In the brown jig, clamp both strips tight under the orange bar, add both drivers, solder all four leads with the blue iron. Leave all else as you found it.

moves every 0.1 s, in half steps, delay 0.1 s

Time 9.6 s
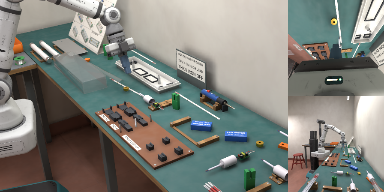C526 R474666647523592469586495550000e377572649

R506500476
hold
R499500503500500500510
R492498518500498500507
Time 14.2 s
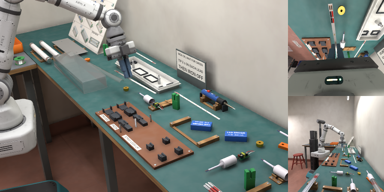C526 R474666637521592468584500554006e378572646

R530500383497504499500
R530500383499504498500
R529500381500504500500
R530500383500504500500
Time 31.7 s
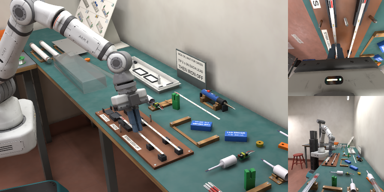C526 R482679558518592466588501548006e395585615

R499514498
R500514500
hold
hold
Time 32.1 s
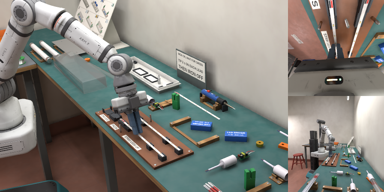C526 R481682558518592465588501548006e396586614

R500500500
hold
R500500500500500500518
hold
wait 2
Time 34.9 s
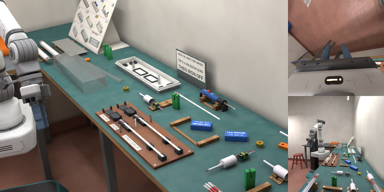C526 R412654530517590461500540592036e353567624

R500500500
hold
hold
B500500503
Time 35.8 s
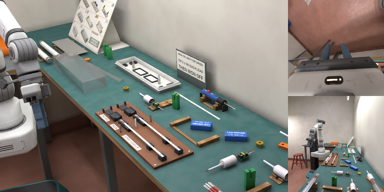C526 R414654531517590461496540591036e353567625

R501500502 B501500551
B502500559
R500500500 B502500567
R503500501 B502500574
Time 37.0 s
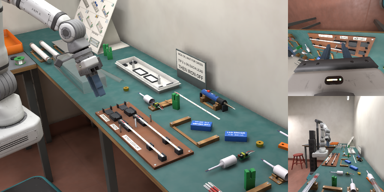C526 R454654582533590473456540580036e358567639

B503498621
B504501622
B504500623
B502498623
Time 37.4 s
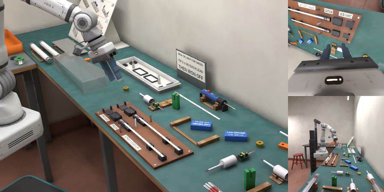C526 R464654617539590482437541566036e358567648

B505502618
B503500619
B502499619
B505503615
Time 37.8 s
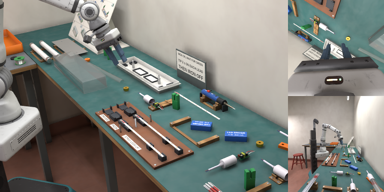C526 R467654654542590493421540547036e356567655

B504499612
B504500611
B506502607
B503498602
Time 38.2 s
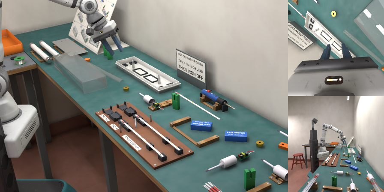C526 R459654689542590504412540525036e351567662

B504501598
B503501594
R505502496 B501499590
B503502583
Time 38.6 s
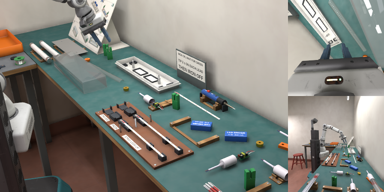C526 R446654718541590513409541505036e346567667

B502500579
B502500574
B503501569
R498498501 B502500563
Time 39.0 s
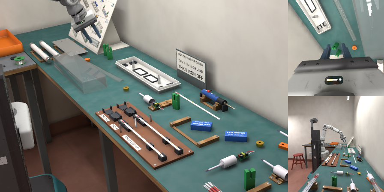C526 R431654736538590520409540490036e342567671

B502501556
B501501549
R501500497500502500500 B501500542
B501501534
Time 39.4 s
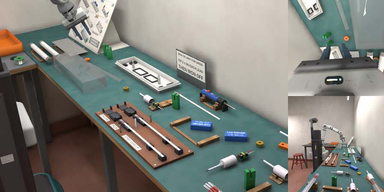C526 R420654748536590524411541479036e338567672

B501501526
hold
R502500499 B498500511
R502500499 B495500507
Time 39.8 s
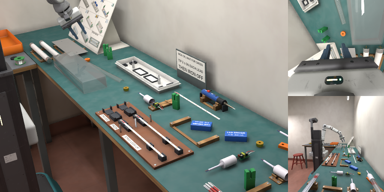C526 R414654753534590526412540475036e337567673

B491501505
B487501504
B483501504
B479500504
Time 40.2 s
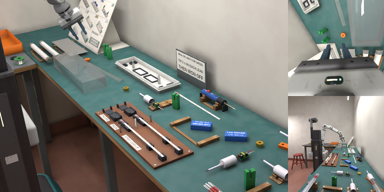C526 R416654750534590526412540475036e338567670

B475500504
B471500503
B468500503
B464500503
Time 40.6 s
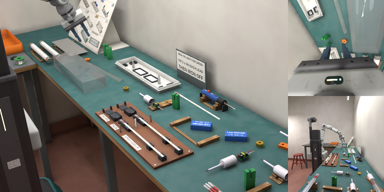C526 R420654741534590526412540475036e343567660

B461500502
B458500502
B455500501
B452500501
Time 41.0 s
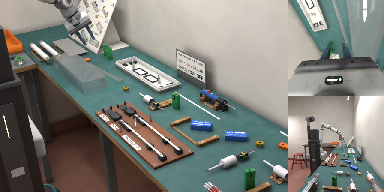C526 R428654726534590526412540475036e351567646

B449500500
B447500500
B445500499
B443500499
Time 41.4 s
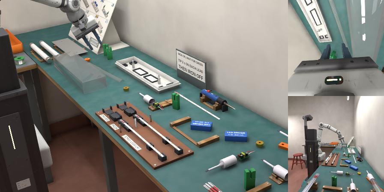C526 R438654707534590526412540475036e361567627

B441500498
B440500498
B438500497
B437500496
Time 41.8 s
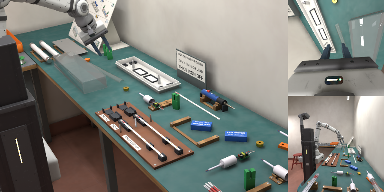C526 R450654685534590526412540475036e372567605

B437501496
B437501495
B437501496
B437501497
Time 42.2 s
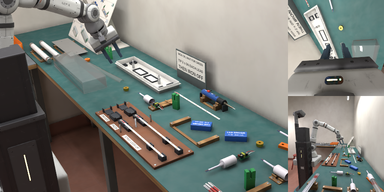C526 R463654661534590526412540475036e385567581

B437501498
B437501499
B438501499
B440501499
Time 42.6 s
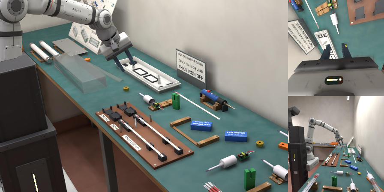C526 R476654636535590525412540476036e397567557

B441501500
B443501501
B445501501
B447501501
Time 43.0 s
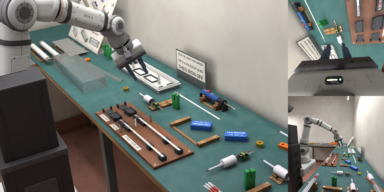C526 R488654613535590525412540477036e409567534

B449501501
B451501501
B454501501
B458501501
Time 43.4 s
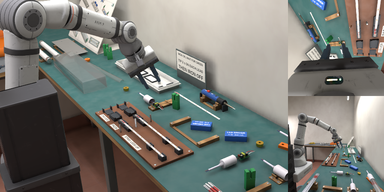C526 R498654593535590525412540477036e419567515

B461501501
B464501502
B467501503
B471501503
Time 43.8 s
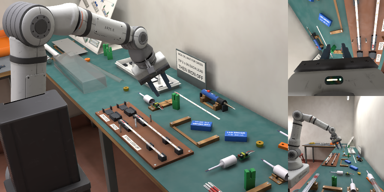C526 R506654577535590525411540477036e427567499

B475501503
B478501504
B482501503
B486501503
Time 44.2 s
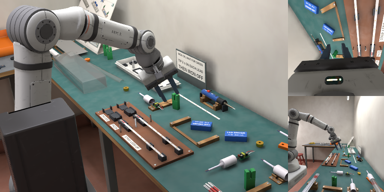C526 R511654567535590525411540478036e432567489

B490501503
B495501503
hold
hold
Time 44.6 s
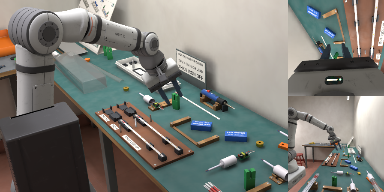C526 R513654563535590525411540478036e434567485

R525504493490496495500 B500500500
R555508487478490491500
R586512479464484490500
R607514472455480487500
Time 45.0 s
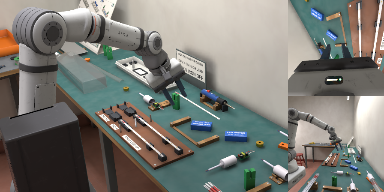C526 R519655562537591519414541471036e437568488

R623516470448478487500
R629516468445476488500
R631514467443476489500
R629514468442478491500
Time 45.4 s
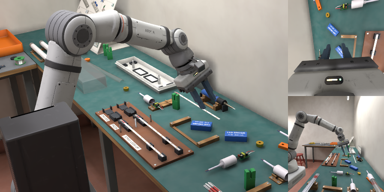C526 R543658556544589493424533444036e453575501

R624518468444480493500
R617526466449482495500
R600536466461486497500
R582548468474492499500
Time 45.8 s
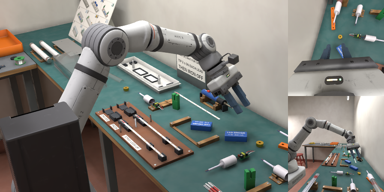C526 R569662549551579466435510425036e471589513

R559550470484496497500
R538544476
R519524487497498499500
hold
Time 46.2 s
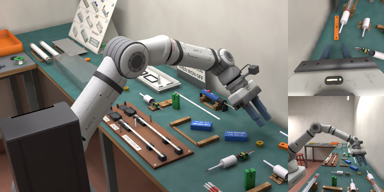C526 R583672543553573457438500422036e481599516

hold
R498500501
R502502499
R512514491500506500500
R523528481499512498500
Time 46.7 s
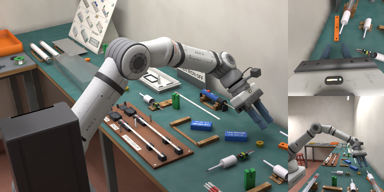C526 R584673543554573458438500421036e481600516

R529536475499514498500
R530536472499510498500
R532536471499506498500
R528536473
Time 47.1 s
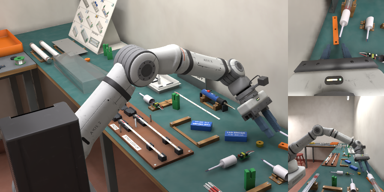C526 R590680538551572453432500427036e487606517

R522528477
R514520486
R506510494
hold
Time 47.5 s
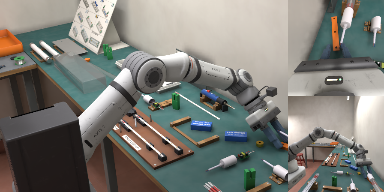C526 R595686533551572452431500428036e491610516

hold
R500500500500500500464
hold
hold
hold
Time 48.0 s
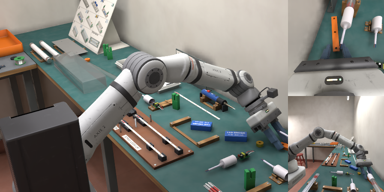C526 R595687533551572452431500427036e491610516

hold
hold
hold
hold
R494486513
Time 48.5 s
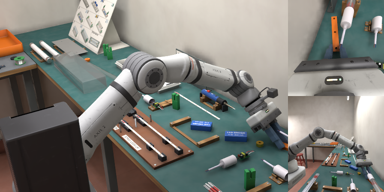C526 R595687533551572452431500427021e491610516

R488472526
R483460536
R478454540
R470446541
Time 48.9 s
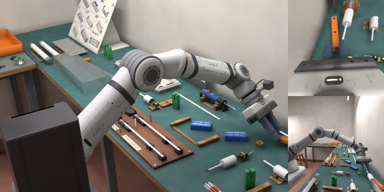C526 R592681538550572452431500428021e490609517

R464442543
R464442543
R468444541
R474456533
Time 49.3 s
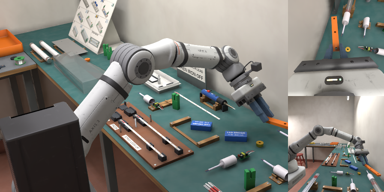C526 R585669547551572452431500427021e484605520

R481470524
R491484510
hold
hold
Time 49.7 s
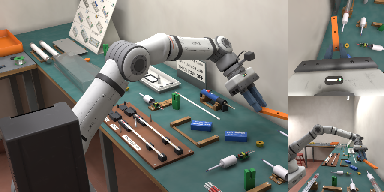C526 R581663551550572452431500427021e481603521

R500500500
R496500501498498501500
R476500504498492501500
R450498510499484498500
R423496515501474497500
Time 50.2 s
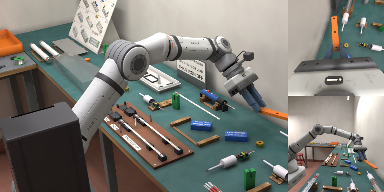C526 R579664552551572453433499426021e479602521

R402496518500468500500
R389498521501464502500
R382498521501464502500
R380500522501464502500
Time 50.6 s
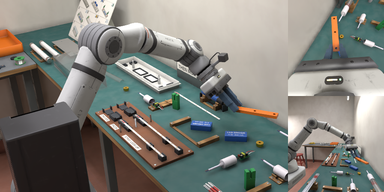C526 R560663556561571466451500413021e463586515

R381500524500462500500
R381500524500462500500
R380498522501462502500
R381498524501462502500
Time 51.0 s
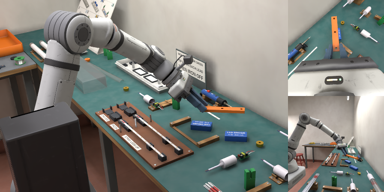C526 R534663560569571485478501403021e446575505

R381498524500462500500
R381500524498462501500
R381500524499462503500
R379500525501462502500
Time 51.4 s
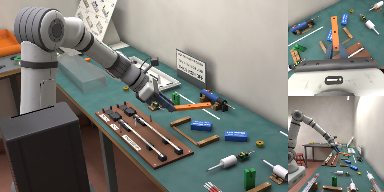C526 R509663565570571504506500400021e432569494

R379498525500462500500
R379498525500462500500
R384504525501464502500
R407528519501470502500
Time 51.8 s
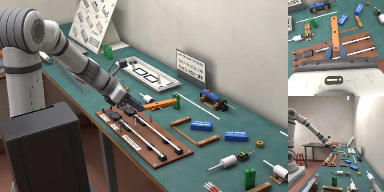C526 R483663570566571524533500406021e424566483

R435550515500480500500
R467552510500490500500
R489540504
R502520499
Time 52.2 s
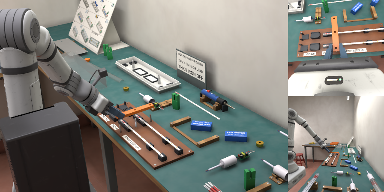C526 R467671573561571534548500412021e422566485

hold
R500500500
hold
hold
R500508500
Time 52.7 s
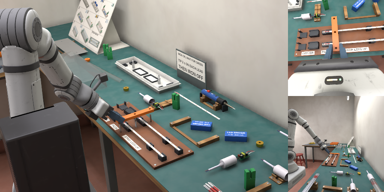C526 R467674573561571534548501412021e423567487

R500518500
R500524500
R500522500
R500520500
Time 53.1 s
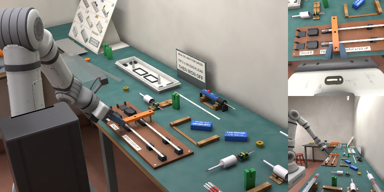C526 R467677573561572534548501412021e423567490

R500518500
R500512500
hold
hold
